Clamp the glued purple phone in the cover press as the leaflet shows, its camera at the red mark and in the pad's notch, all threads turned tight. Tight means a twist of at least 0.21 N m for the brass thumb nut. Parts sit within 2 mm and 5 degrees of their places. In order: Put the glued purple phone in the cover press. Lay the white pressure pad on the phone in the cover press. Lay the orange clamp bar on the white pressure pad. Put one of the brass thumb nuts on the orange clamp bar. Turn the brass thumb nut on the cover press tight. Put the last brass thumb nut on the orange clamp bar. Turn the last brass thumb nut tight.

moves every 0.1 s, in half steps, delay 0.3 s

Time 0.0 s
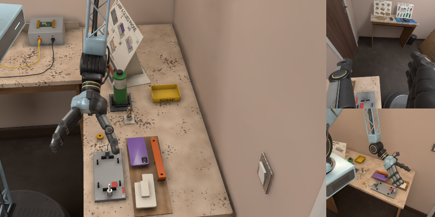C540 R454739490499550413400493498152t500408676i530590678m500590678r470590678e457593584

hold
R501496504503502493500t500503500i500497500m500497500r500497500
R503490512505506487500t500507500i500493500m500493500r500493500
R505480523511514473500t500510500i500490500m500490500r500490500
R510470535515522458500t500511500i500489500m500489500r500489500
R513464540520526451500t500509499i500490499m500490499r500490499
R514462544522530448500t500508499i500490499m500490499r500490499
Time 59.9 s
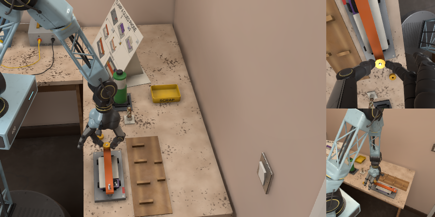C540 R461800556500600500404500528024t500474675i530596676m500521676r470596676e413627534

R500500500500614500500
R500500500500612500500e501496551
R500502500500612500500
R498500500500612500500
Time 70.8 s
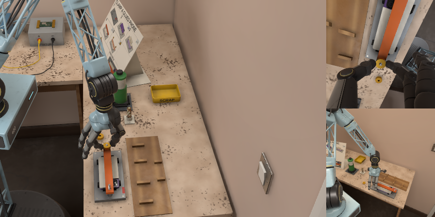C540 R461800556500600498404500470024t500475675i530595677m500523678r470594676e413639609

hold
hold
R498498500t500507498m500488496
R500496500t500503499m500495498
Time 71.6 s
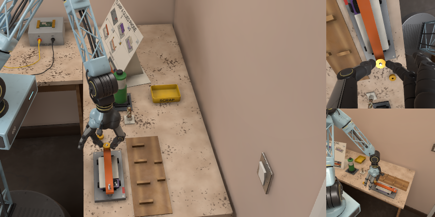C540 R461800556500600498401500516025t500475675i530595677m500523678r470594676e413643616

R500498500500406502500t500497500i500502499m500502500r500502499
R500498500500402502500t500496500m500504500
R500500500500400502500m500503500
R500500498500400502500i500514493r500513493
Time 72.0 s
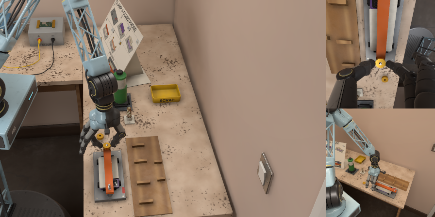C540 R461799556500600498405499468029t500473675i530595677m500525678r470594676e412638609

R500500500500398502500i500517490m500501500r500520489
R500498502500396500500t500499500i500521487m500501500
R500498500500394500500i500516488r500514491
R500498500500394502500i500512491r500511491
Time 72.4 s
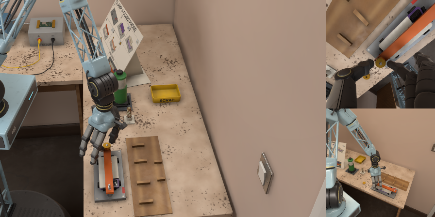C540 R461799556500600498452498412035t500470675i530606671m500528678r470606670e412632596

R500500500498394502500i500506495r500509493e501488457
R500500500498392502500r500506495
R498500500500388502500i500504496
R500498498501388504500i500502498
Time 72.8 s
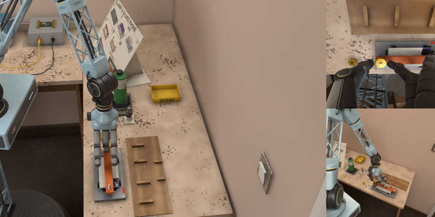C540 R461799556500600498529498404036t500469676i530621661m500529678r470622659e412628585

R500500498501388504500
R500500500500388502500
R500500500500390502500
R500498498500390502500
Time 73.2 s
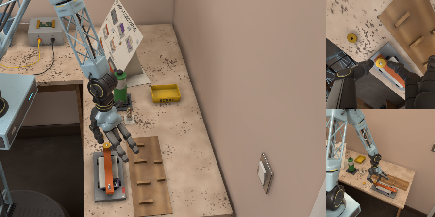C540 R461799556500600498585499448036t500469676i530624657m500529678r470625657e412626577

R500500500500388502500
R500500500500388502500
R500500500498390502500e499498465
R500498500498390502500
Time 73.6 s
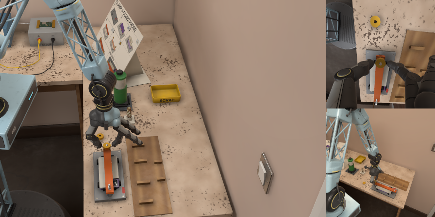C540 R461799556500600498592500538036t500469676i530625657m500529678r470625657e412625564

R498500500501388504500
R500500498501388504500
R500500498500388502500
R500500500500390502500
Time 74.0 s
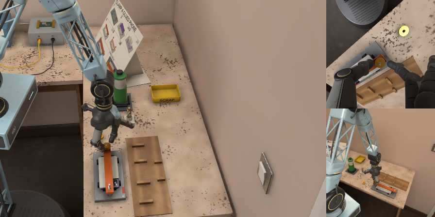C540 R461799556500600498534502594036t500469676i530625657m500529678r470625657e412624556

R500500500500390502500e500502463
R502500500500388502500
R500500502498388502500
R500500500498388502500
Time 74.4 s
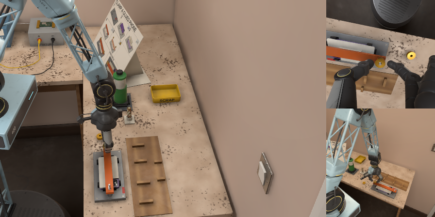C540 R461799556500600498463502593036t500469676i530625657m500529678r470625657e412625549

R498502498500388502500t500501500m500498500
R500504500500390502500t500505500m500495500
R500504500500400502500t500508500m500491500
R500504500500440502500t500511500m500490500
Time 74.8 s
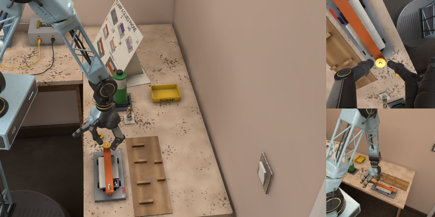C540 R461799556500600497406501534036t500469676i530625657m500529678r470625657e412626540

R500504500t500502500i500499501m500496499r500499501
R500502500500504500500t500504498i500495505m500491496r500497503
R500502500500510500500t500507497i500493506m500486494r500493506
R500502500500514500500t500508497i500493506r500491507
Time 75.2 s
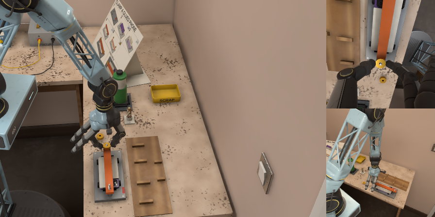C540 R461800556500600498403500477026t500475676i530625657m500524679r470625657e413628531

R500500500500528500500t500509497i500490508m500485495r500492507
R500500500500560498500i500493505r500492506
R500500498500592498500i500494504r500492505
R500500500502608498500r500492505
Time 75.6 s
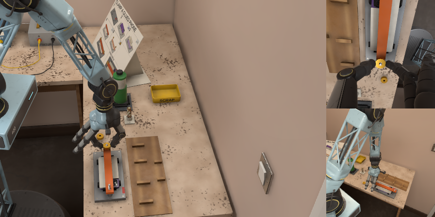C540 R461800556500600498401500485025t500474675i530616665m500522677r470617663e414628532

R500500498502612498500i500496502r500492505e499490553
R498500498500612498500i500495503r500492505
R498500500500612498500i500494503r500492504
R500500498500614498500i500494503m500486496
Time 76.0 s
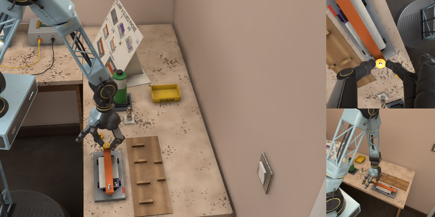C540 R461800556500600499419501559025t500474675i530608670m500522677r470607670e413626541

R498500498500616498500
R498500500500616498500i500495502r500495502
R498500500500618498500i500495502
R498500500500618498500
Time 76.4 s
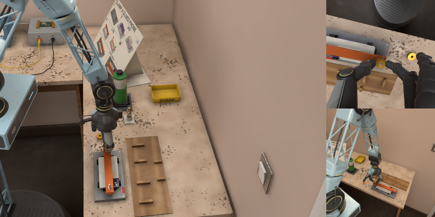C540 R461800556500600498480502598025t500474675i530602673m500522678r470599674e413625549

R498500500500618498500i500496502
R498500500502618498500
R498500500502618498500
R498500500500616498500
